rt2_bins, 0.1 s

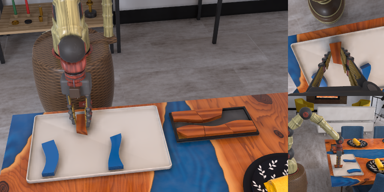R 529 -84 822, 0 0 -100, 37 93 0, 35. Base. Camera 1505 -245 1678, -73 30 -62, 37 93 1

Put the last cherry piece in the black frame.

0 129 129 137 128 128 125 210 128 128 128
